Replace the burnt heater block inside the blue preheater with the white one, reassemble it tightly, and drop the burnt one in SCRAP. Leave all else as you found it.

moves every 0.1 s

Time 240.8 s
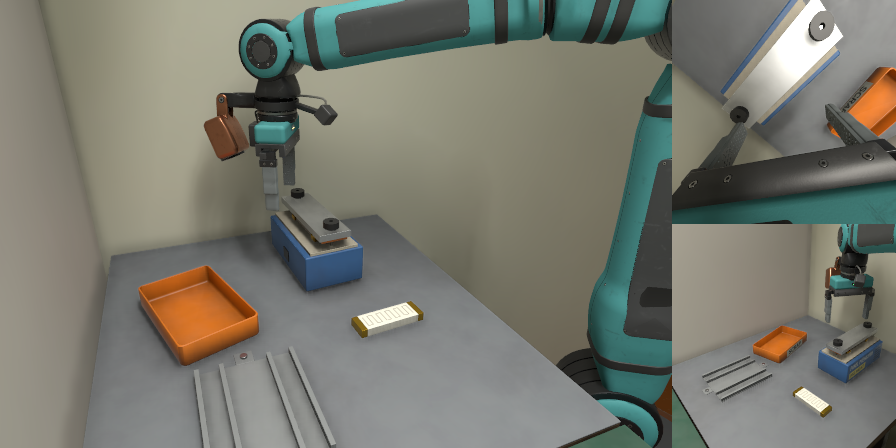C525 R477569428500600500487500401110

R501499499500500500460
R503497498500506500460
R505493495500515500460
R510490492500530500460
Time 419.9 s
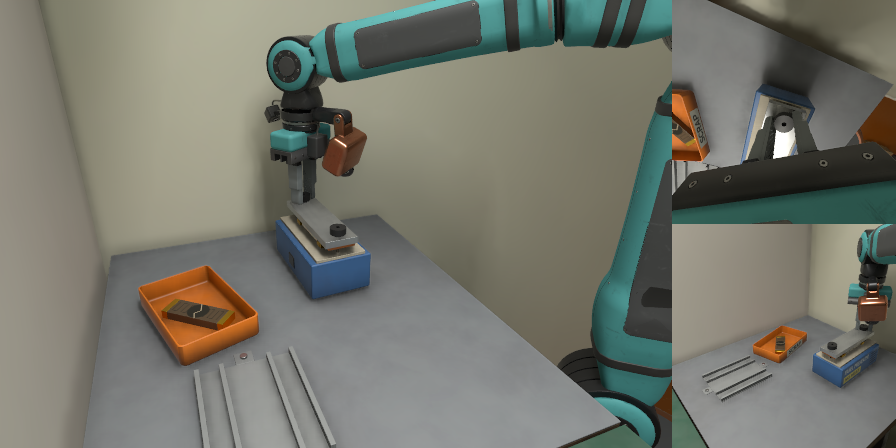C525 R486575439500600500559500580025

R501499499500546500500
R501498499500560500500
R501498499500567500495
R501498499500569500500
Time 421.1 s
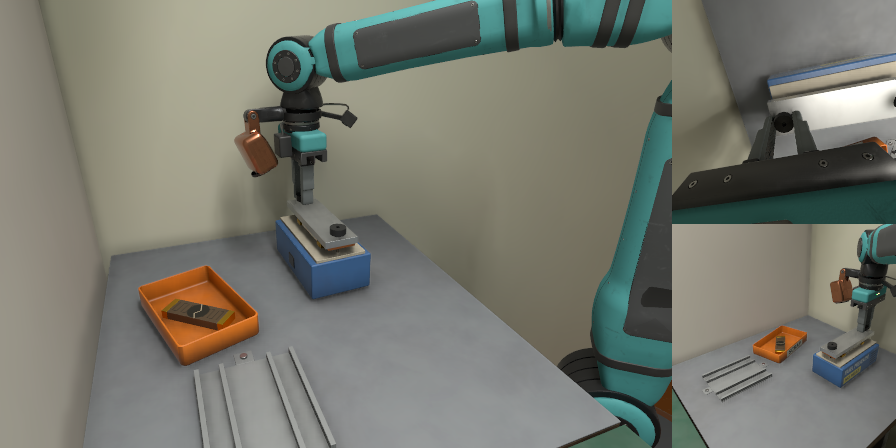C525 R486575439500600500535500406025

R500498499500570501500
R500498499500570501500
R500498499500567501500
R500498499500549500500
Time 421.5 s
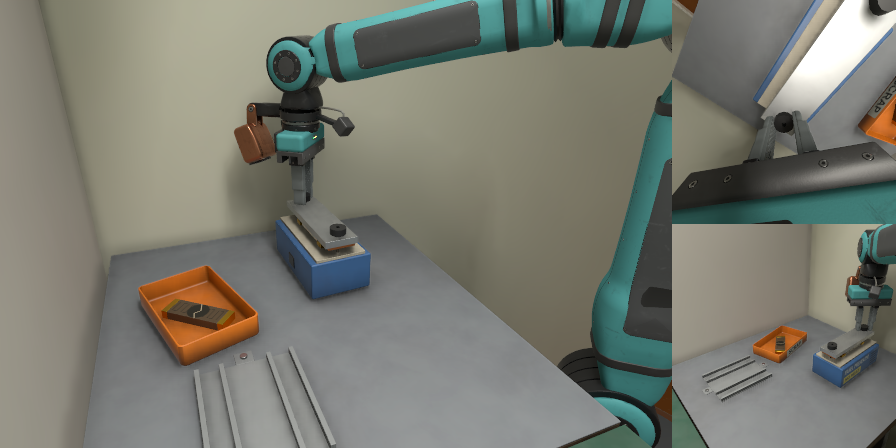C525 R486575438500600500470500405025

R500498499500529500500
hold
hold
hold
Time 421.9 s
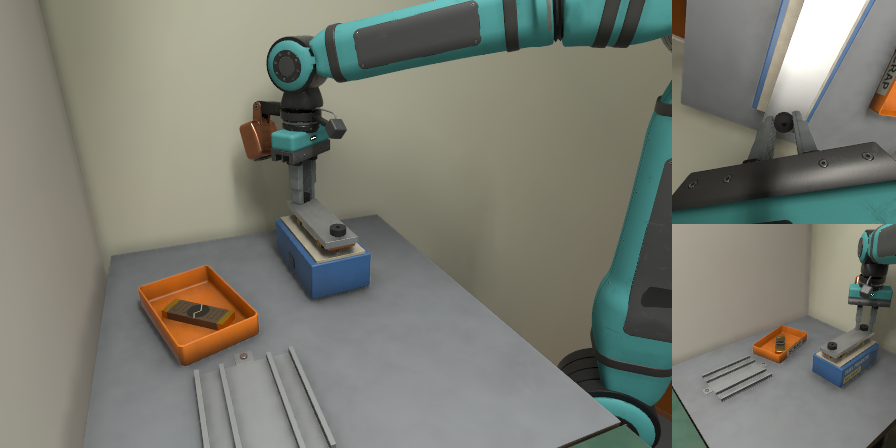C525 R486575438500600500447500415025

hold
R501499499500500500500
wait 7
R501499499500500500511
R501498499500497500500
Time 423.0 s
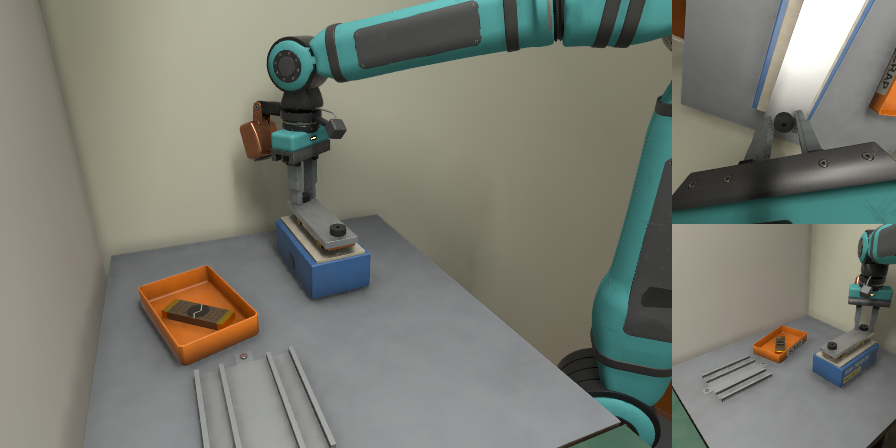C525 R486575438500600499447500415036

R501498499501491500500
R501498500501473500500
R501498500501454500500
R501499500500439500500
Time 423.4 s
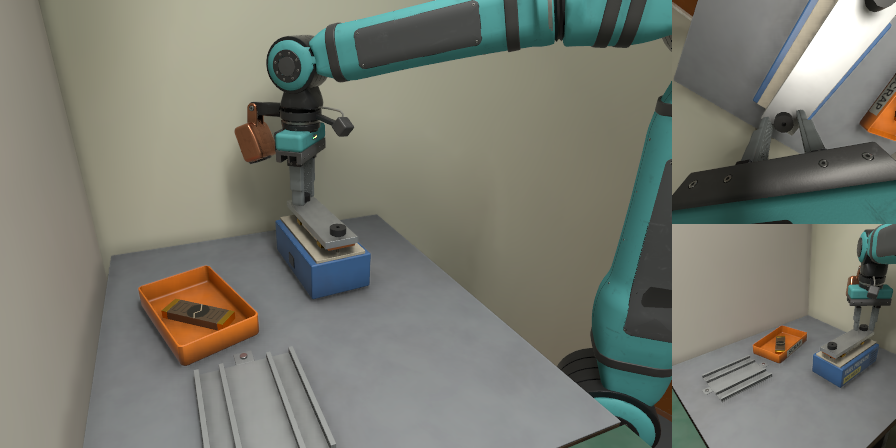C525 R486575438500600500467500406036

R501499500500433500500
R501499500500431500500
R501499499500430500500
R501499499500430500500
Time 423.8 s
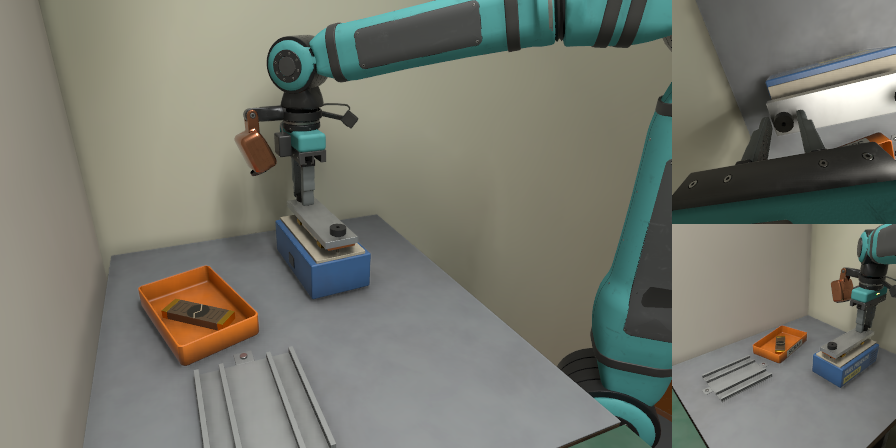C525 R486575438500600500539500408036

R501499499500430500500
R501499500500430500500
R501499500500430500500
R501499500500429500500
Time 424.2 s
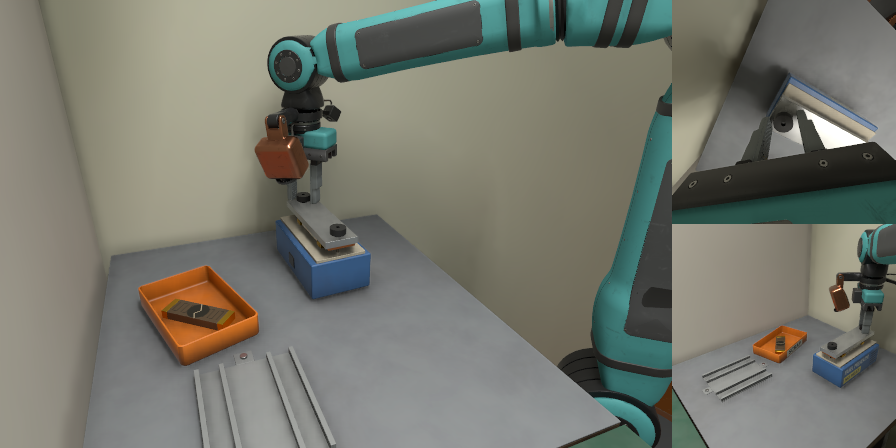C525 R486575438500600500595500469036

R501499499500429500500
R500498499500429500500
R500498499500430500500
R500499500500430500500
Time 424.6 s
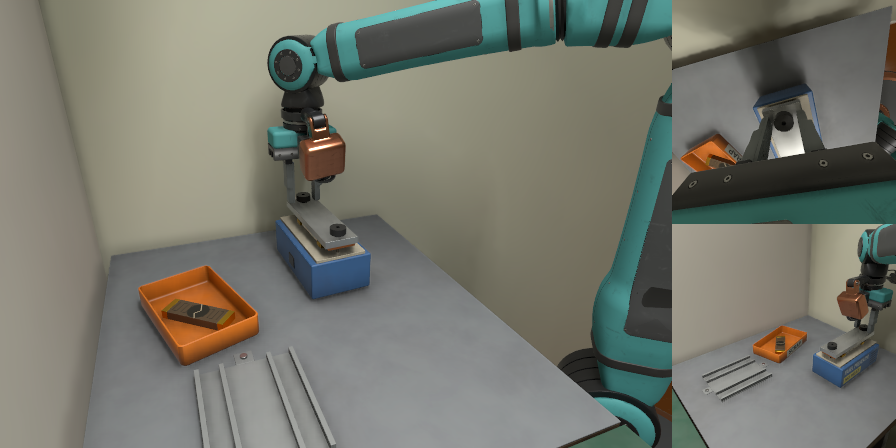C525 R486575438499600500590501544036

R501499500500433500500
R501499500501451500500
R501499499501472500500
R501499499
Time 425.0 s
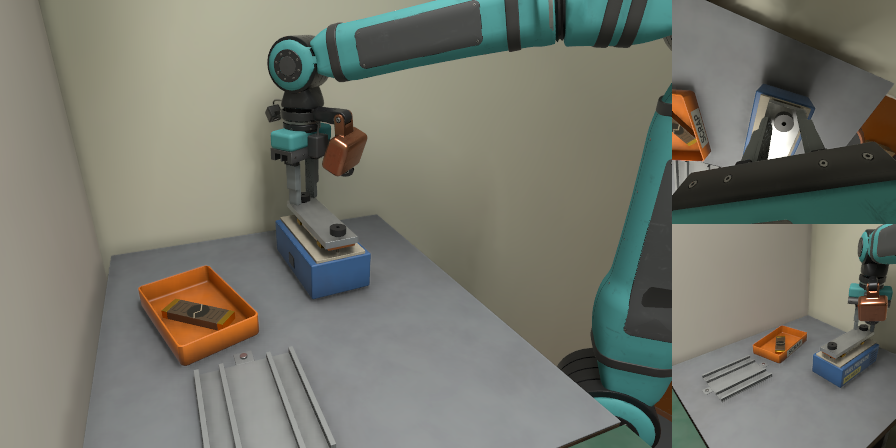C525 R486575438500600500557500582036

hold
R501499500500499500500
hold
hold
R501499500500503500481
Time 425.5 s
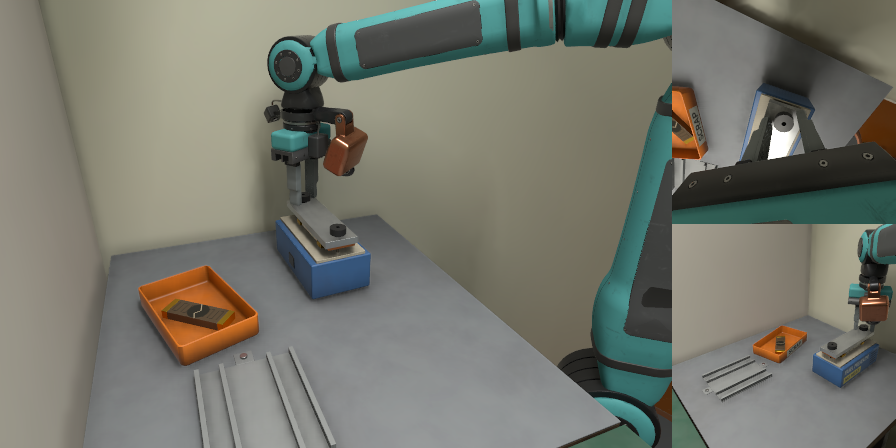C525 R486575438500600500556500583036

R501499499500509500500
R501499499500528500500
R501499499500549500500
R501499499500565500500
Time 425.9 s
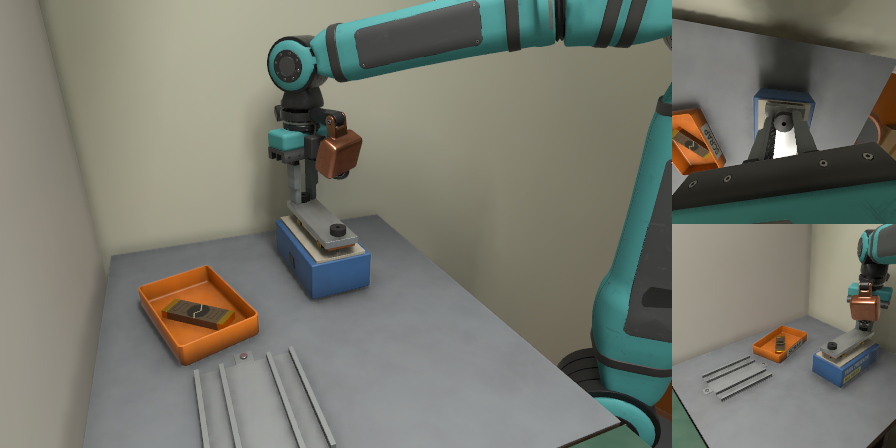C525 R486575438500600500579500561024

R501499500500573500500
R501499500500575500490
R501499500499576500500
R501499500499576500500
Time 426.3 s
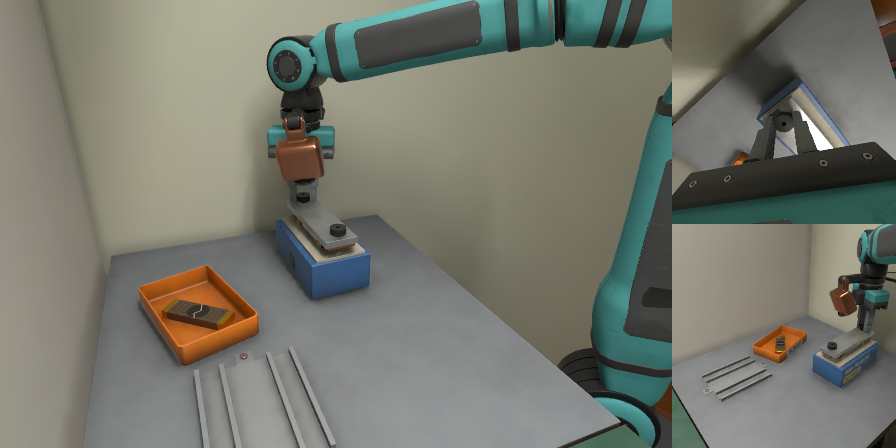C525 R486575438500600500599500485024

R501499500499577500500
R501499500500577500500
R501499500500576500500
R501499500500569500500
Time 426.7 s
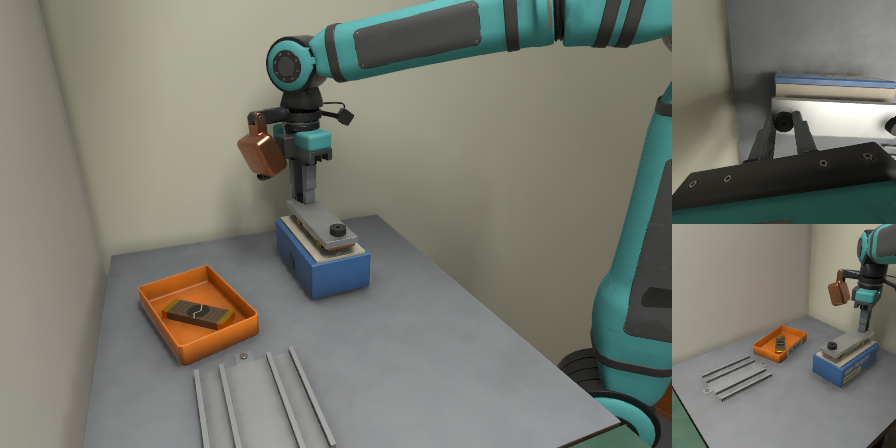C525 R486575438500600500556500417024

R501499500500561500500
R501499500500554500500
R501499500500548500500
R501499500500543501500
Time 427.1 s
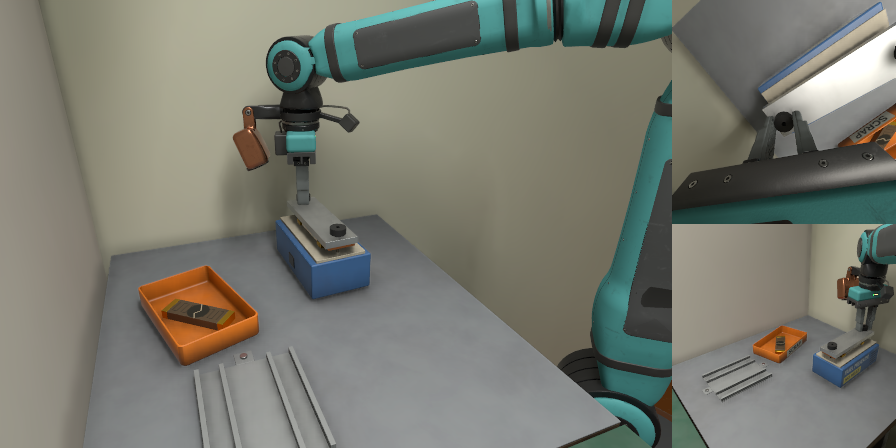C525 R486575439500600500500500400024

R501499500500536501500
R501499500500525501500
hold
hold
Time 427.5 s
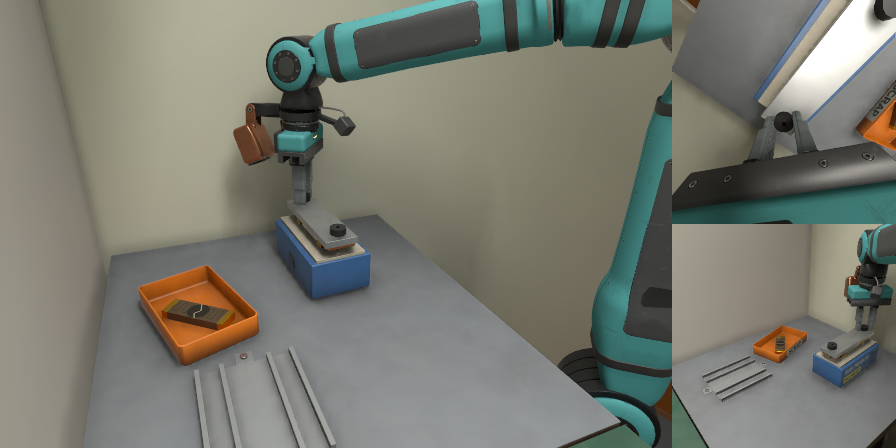C525 R486575439500600500475500403024

hold
hold
hold
R501499499500497500511
R501499499500492500500
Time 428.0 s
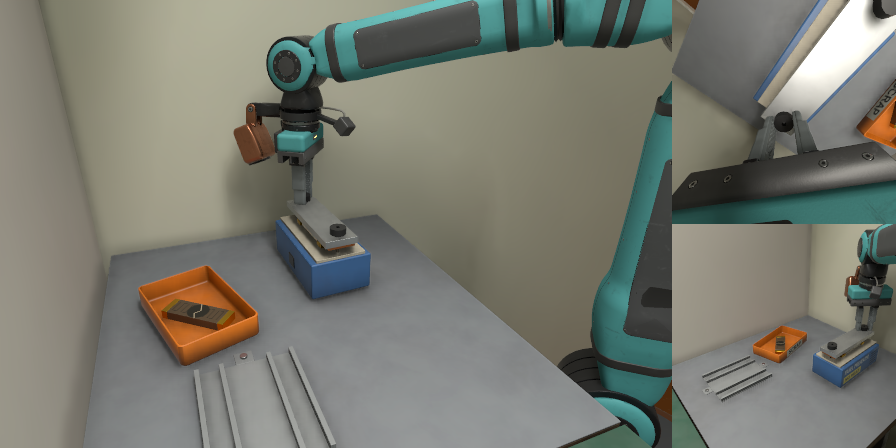C525 R486575439500600500473500404028

R501499499500477500500
R501498499500462500500
R501498499500451500500
R501498500500448500500
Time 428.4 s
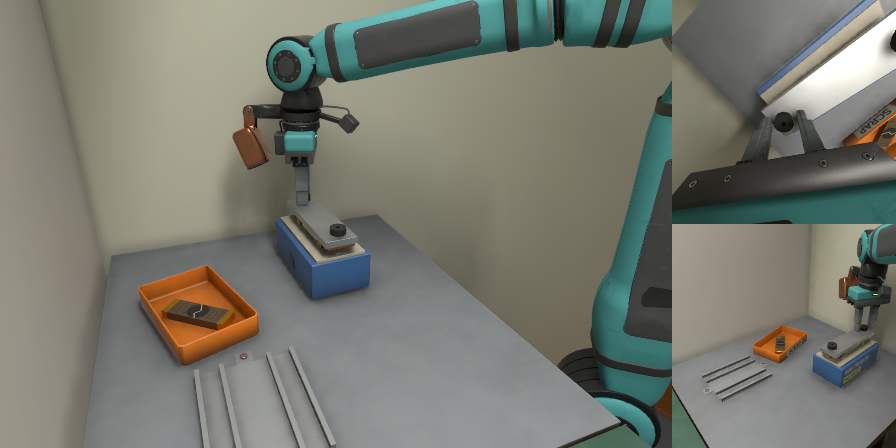C525 R486575438500600500506500400035

R501499500500461500500
R501499500500477500500
hold
hold
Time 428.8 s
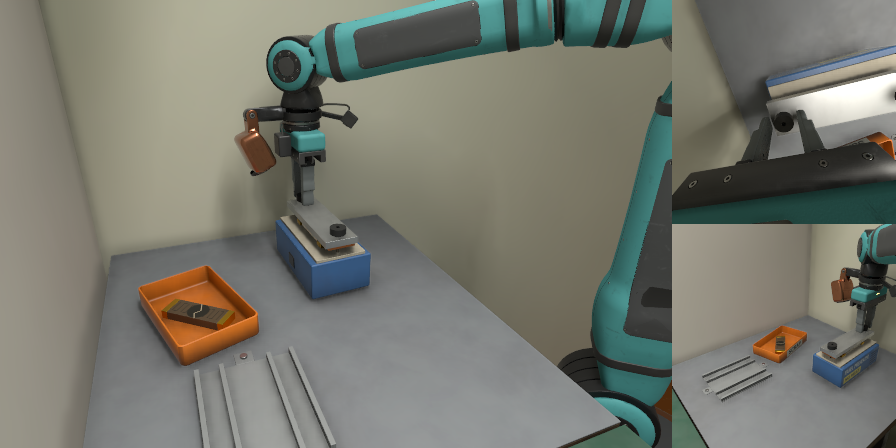C525 R486575439500600500538500408035

hold
hold
R500499500500503501481
R500499500500507501500
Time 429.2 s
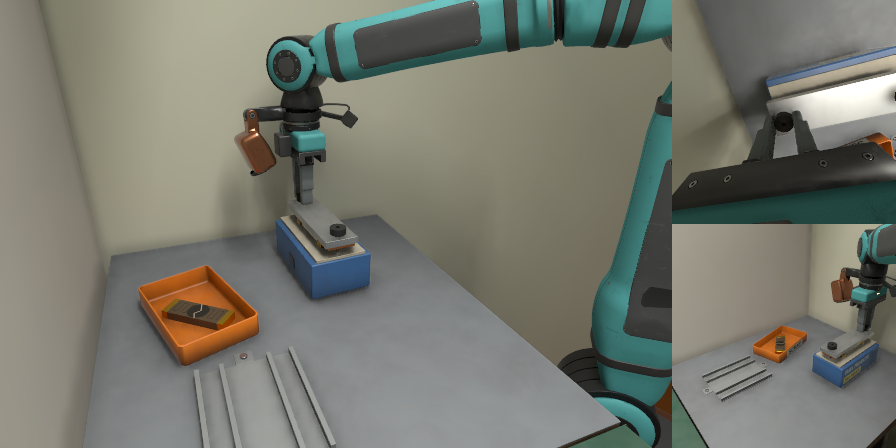C525 R486575439500600500539500408025

R500499500500517500500
R500499500500527500500
R500499500500538500500
R500499500500545500490
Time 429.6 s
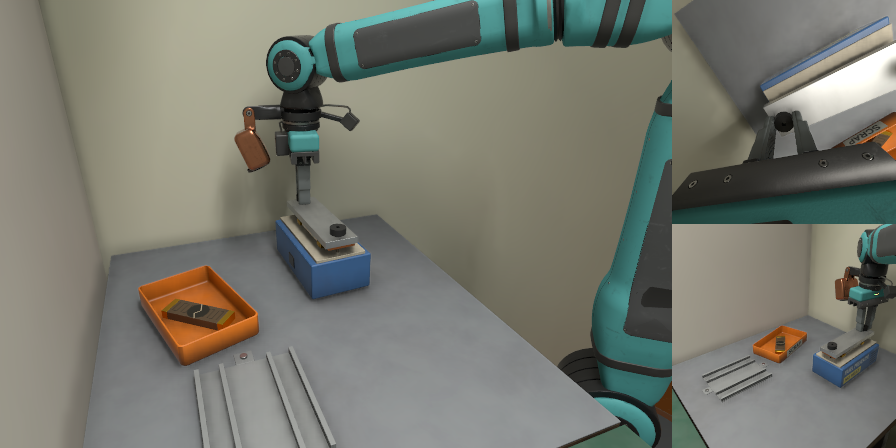C525 R486575439500600500511500401024

R500499500500548500500
R500499500500548500500
R501499500500544501500
R501499500500538501500
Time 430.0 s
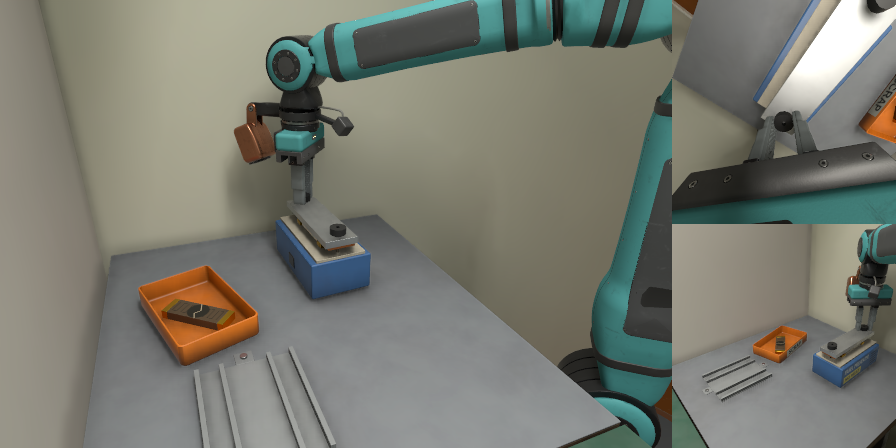C525 R486575439500600500464500407024

R501499499500527501500
R501499499500516500500
hold
hold
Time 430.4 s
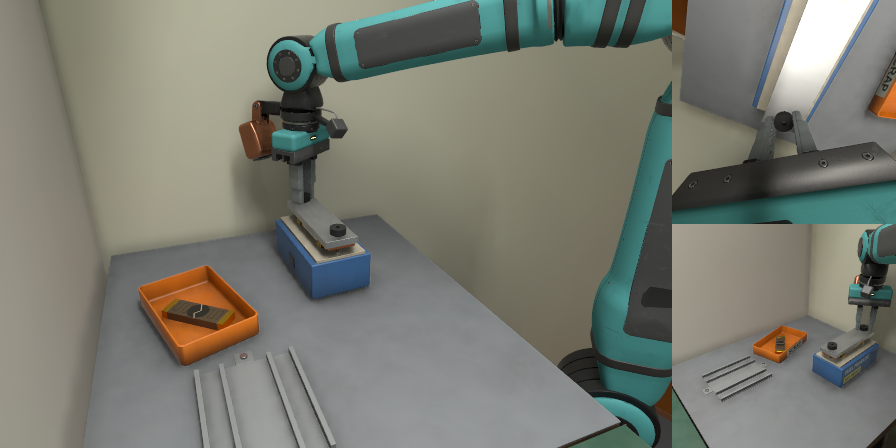C525 R486575439500600500449500414024

hold
hold
hold
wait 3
R501499499500501500520
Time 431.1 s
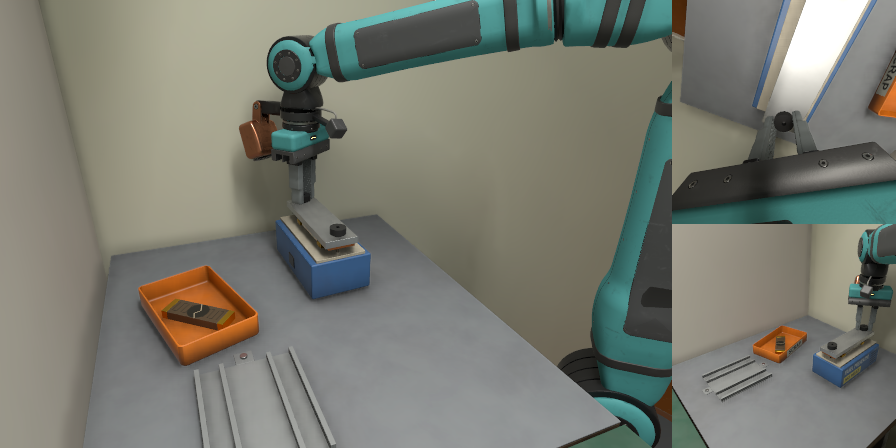C525 R486575439500600500448500415024

hold
hold
R501499499
R501495499
R501488498
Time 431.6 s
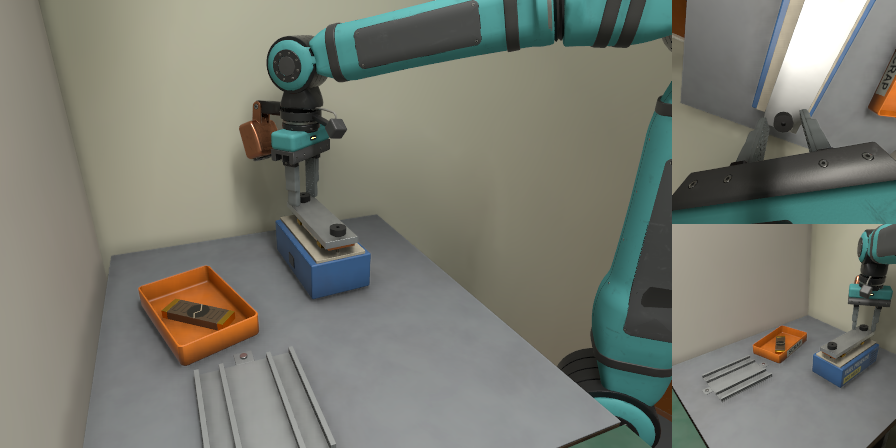C525 R486575438500600500448500415044

R504481492500498500500
R509478481500495500500
R515478469500490500500
R521481457500485500500
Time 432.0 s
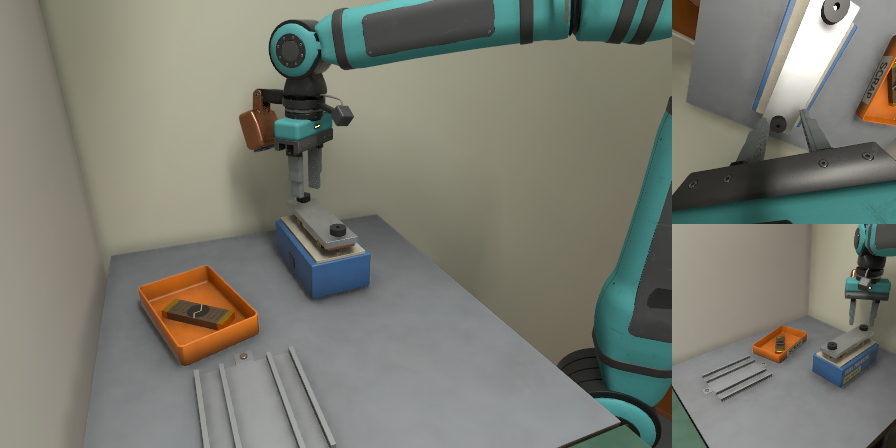C525 R488569432500600500453500412044

R524485450500481500500
R525490447500478500500
R525493446500478500500
R526497446500479500500
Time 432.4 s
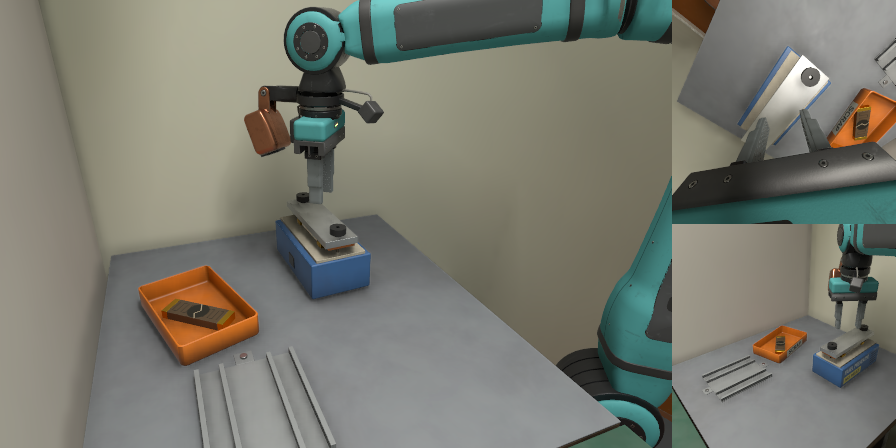C525 R496566416500600500474501403044

R523502451500482500500
R519507461499487500500
R513509474499492500500
hold
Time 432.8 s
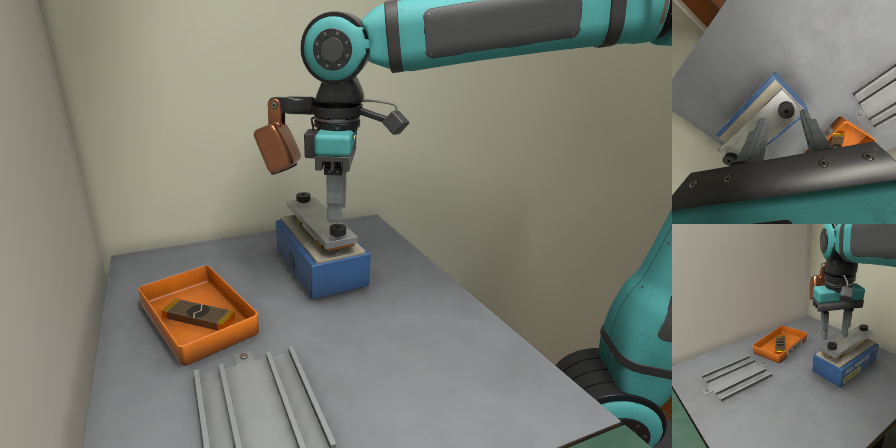C525 R501567405500600501488501401044

hold
hold
hold
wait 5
R500508501500500500497
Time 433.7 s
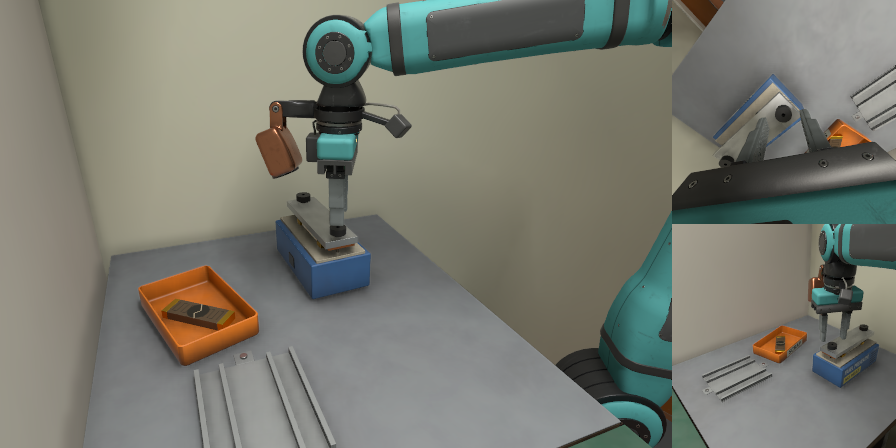C525 R501568403500600500489500401044

R500515502
R500520502
R500519501
R500513500
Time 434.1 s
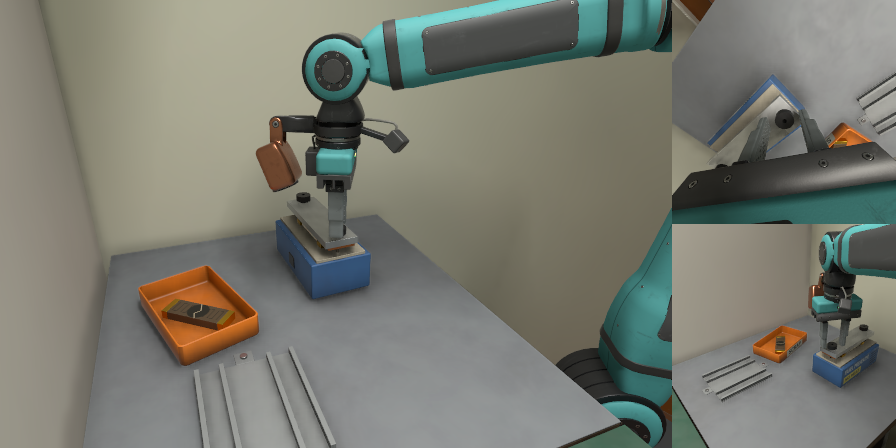C525 R501574404500600500489500401041

hold
hold
hold
hold
R501499500500500500475
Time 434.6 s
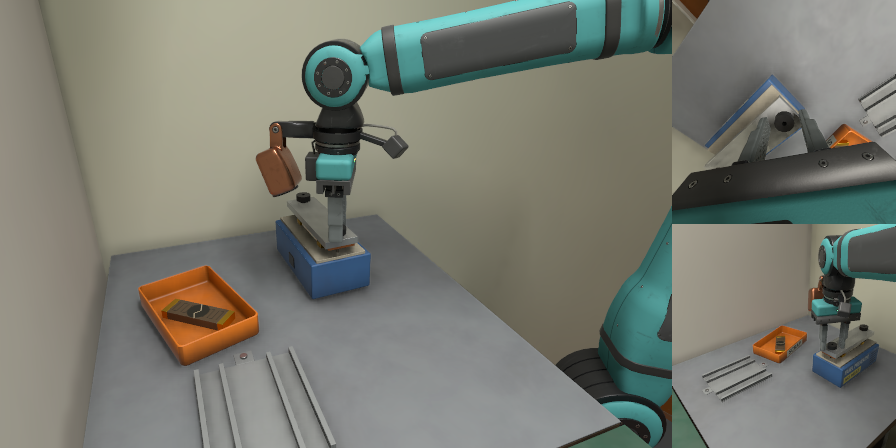C525 R501575404500600500489500401041

hold
hold
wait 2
R501499500500503500500
R501499500500508500500
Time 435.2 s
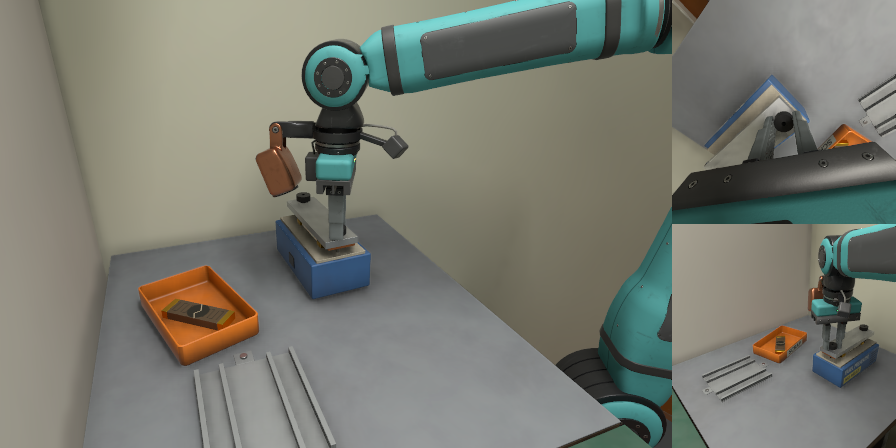C525 R501575404500600500488500401025

R501499500500524500500
R501499500500540500500
R501499500500553500500
R501499500500558500500
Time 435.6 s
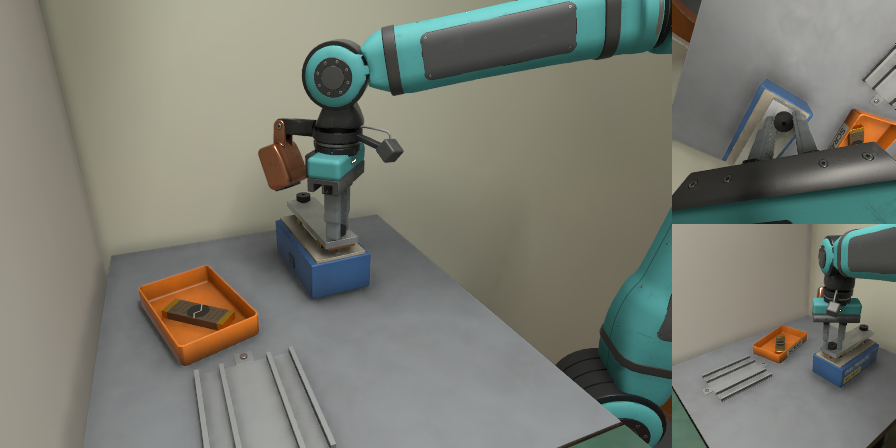C525 R501575404500600500456500410025

R501499500500560500500
R501499500500560500500
R501499500500559500500
R501499500500556500500
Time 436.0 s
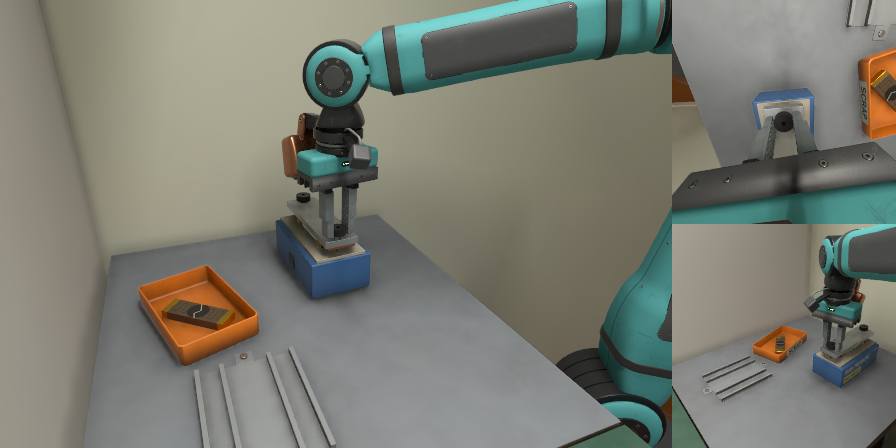C525 R501575404500600500415500447025

R501499500500552500500
R501499500500549500500
R501499500500544500500
R501499500500538500500
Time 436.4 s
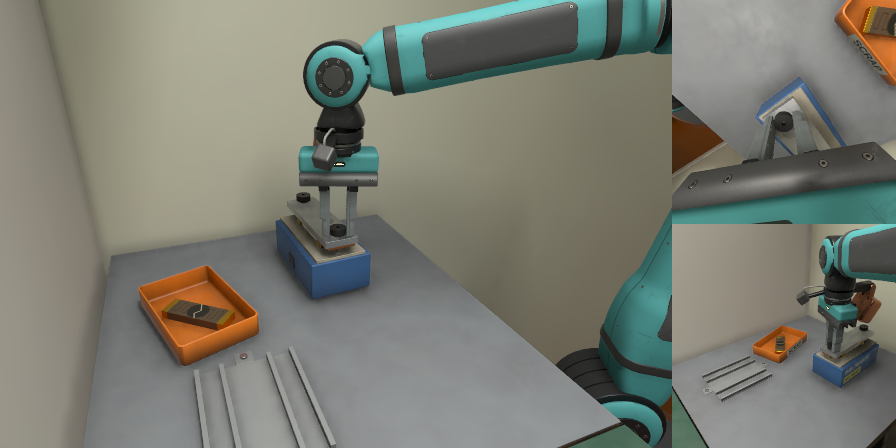C525 R501575404500600500400500505025

R501499500500526500500
hold
hold
hold
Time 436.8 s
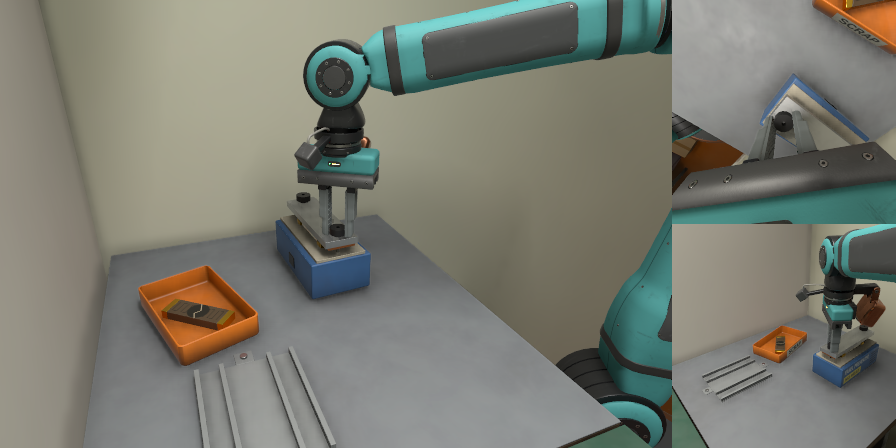C525 R501575404500600500403500526024

hold
R500499500500502500500
hold
R500499500500504500500
R500499500500515500500
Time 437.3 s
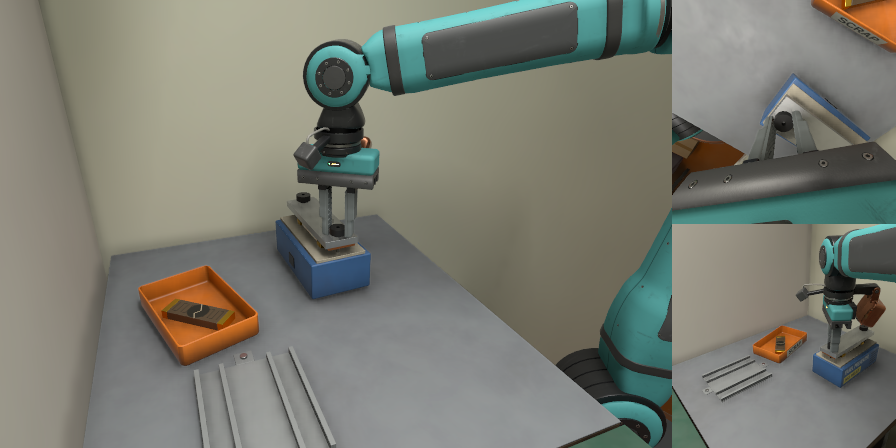C525 R501575404500600500404500527024

R500499500500526500500
R500499499500526500500
hold
hold
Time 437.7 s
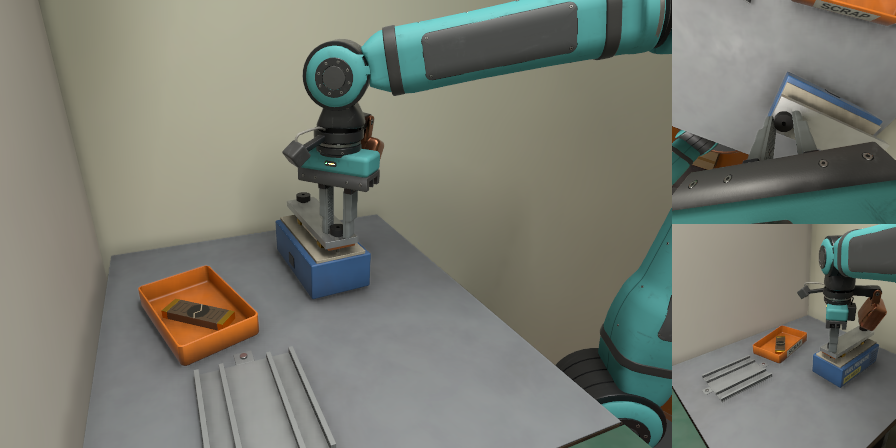C525 R501575404500600500412500548024

hold
hold
hold
R501499500500500500500
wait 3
R501499500500500500540
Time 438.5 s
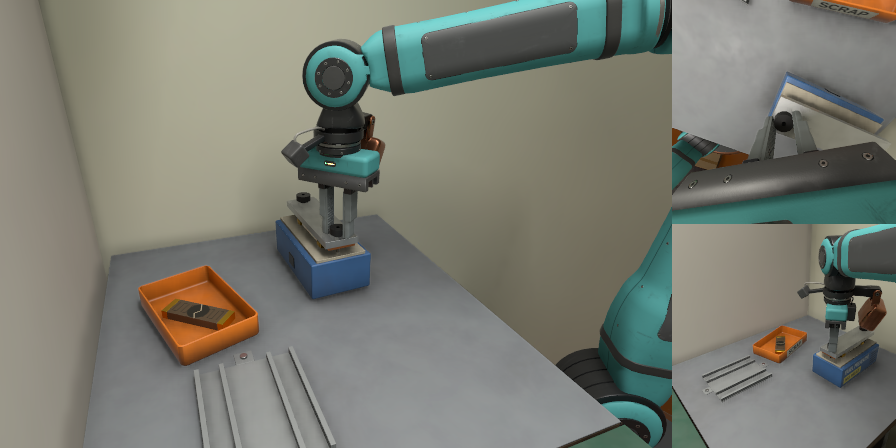C525 R501575404500600500413500549024

R501499500500500500540
R501499500500500500540
R501499500500500500522
hold
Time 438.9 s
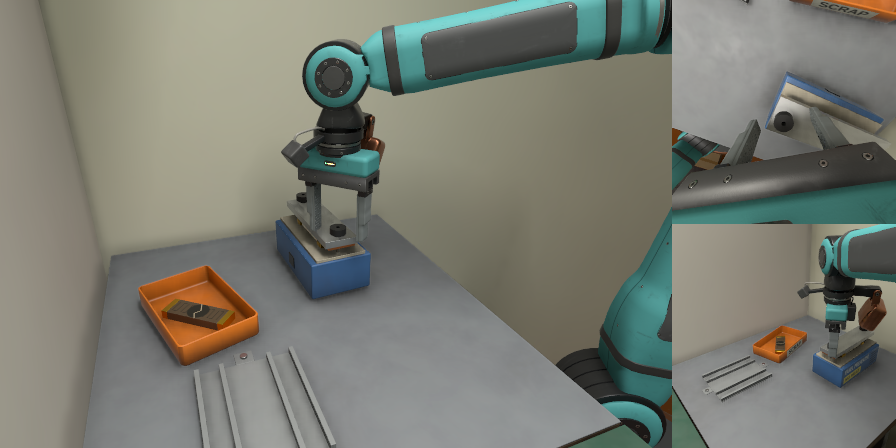C525 R501575404500600500413500549070

hold
R501496499
R501488499501500500500
R504480498503494499500
R510472495508483497500
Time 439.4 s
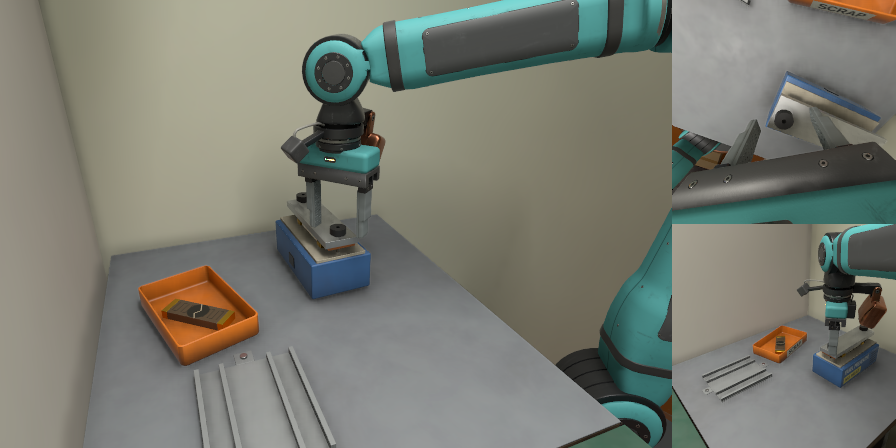C525 R501574404501600500413500549070

R516468492513469496500
R520466490519457496500
R522466490523449497500
R521467489526444500500
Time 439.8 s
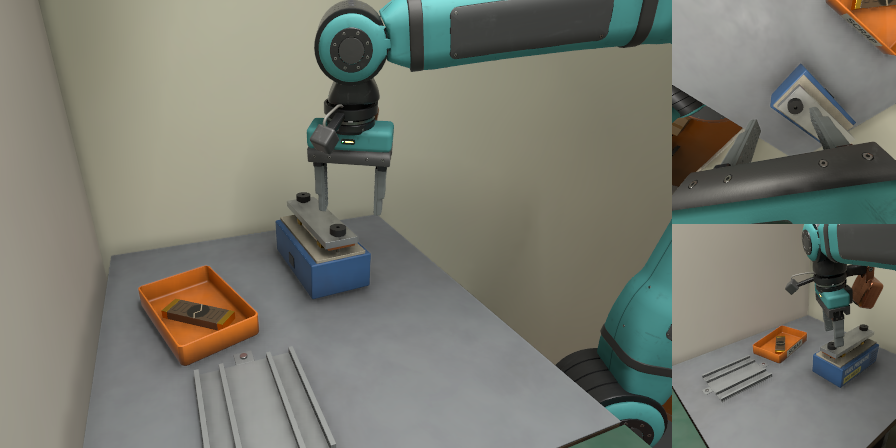C525 R507563401501598519401499510070

R519467488526443503500
R518468486524445507500
R518470485521451509500
R518476485516461509500
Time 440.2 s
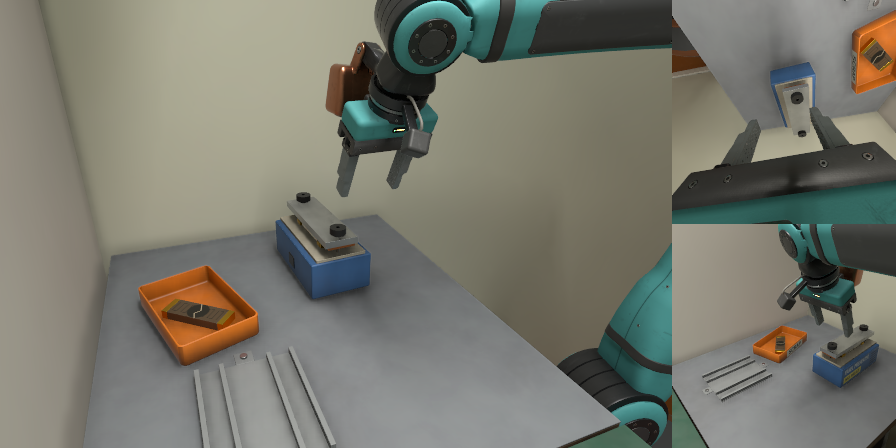C525 R511554398482591538409500458070

R515483487511472507500
R510491491506484505500
hold
hold
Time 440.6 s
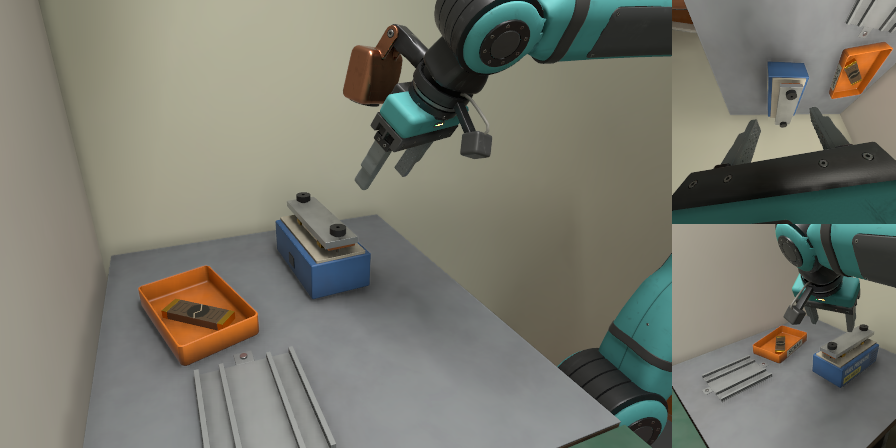C525 R516549394463584540427500432070

hold
hold
hold
hold
